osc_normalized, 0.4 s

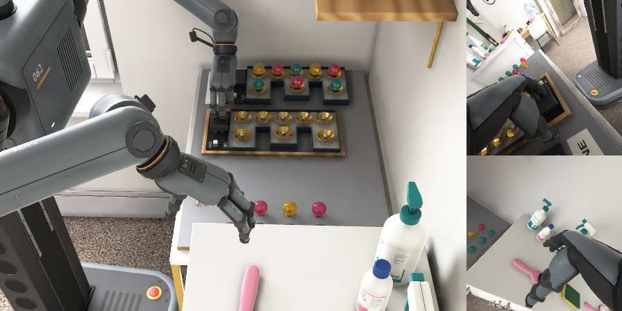R 447 -242 1163, -1 -1 -100, 100 1 -1, 96, tips 17 -13 122, 29 106 123, 6 107 125, -18 107 121. L 341 386 840, 1 -2 -100, -11 99 -2, 73, tips 17 -1 123, 28 -91 124, 6 -91 124, -13 -40 66. Camera 585 -766 1850, -13 68 -72, 99 15 -3

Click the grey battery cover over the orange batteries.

[-0.029, -0.014, -0.007, 0.004, -0.006, 0.002, -1.00, 0.000, 0.000, 0.000, 0.000, 0.000, 0.000, 0.000, 0.000, 0.000, 0.000, 0.000, 0.000, -0.001, 0.000, -0.055, 0.000, 0.000, -0.001, -0.56, 0.000, 0.000, 0.000, 0.002, -0.006, 0.003, 0.000, 0.000, 0.000, 0.000, 0.000, 0.000]
